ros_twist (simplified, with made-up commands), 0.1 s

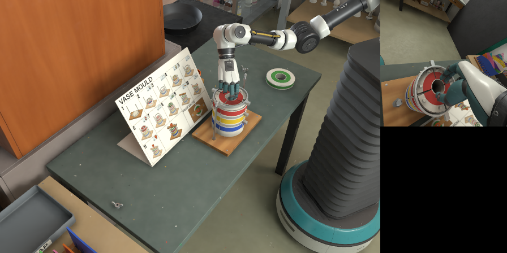R 602 -198 199, 0 -1 -100, 26 97 -1, 33, tips 15 23 125, 23 71 125, 6 71 125, -10 40 66, -21 39 60. Base. Camera 1175 745 1148, -27 -64 -72, -92 39 0

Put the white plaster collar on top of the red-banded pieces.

twist: {linear: {x: -0.043, y: 0.105, z: 0.015}, angular: {x: 0.00, y: 0.00, z: 0.00}}
gripper: {position: 0.033}
thumb: {thumb_x: 0.000, thumb_y: 0.000, thumb_z: 0.000}
index: {index_x: 0.000, index_y: 0.000, index_z: 0.000}
middle: {middle_x: 0.000, middle_y: 0.000, middle_z: 0.000}
ring: {ring_x: 0.000, ring_y: 0.000, ring_z: 0.000}
little: {little_x: 0.000, little_y: 0.000, little_z: 0.000}
cmd_vel: {linear: {x: 0.000, y: 0.000}, angular: {z: 0.00}}
